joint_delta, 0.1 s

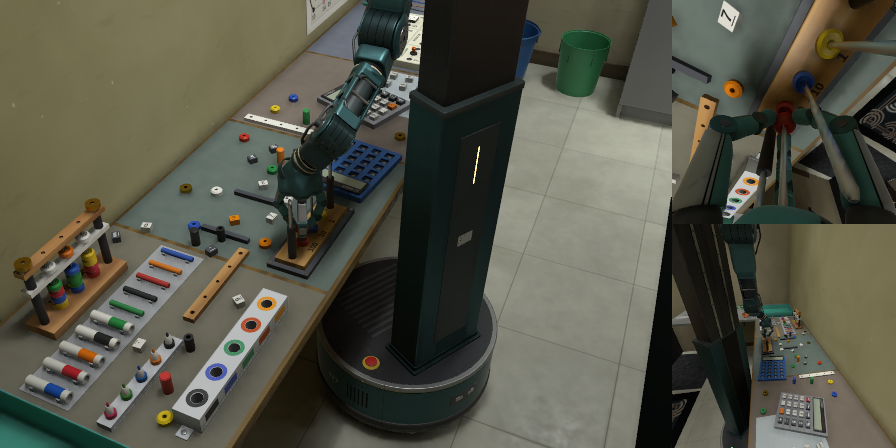R joints -121 23 52 -41 -77 -78, -75 399 72, -3 4 -100, -87 -50 1, 23, tips 0 -19 151, 18 10 151, -17 10 152. Torso joints 829. Base. Camera -1043 999 1008, 63 -45 -63, -58 -82 0

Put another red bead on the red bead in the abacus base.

R500499501500500499502t500498500i501500500m499500500
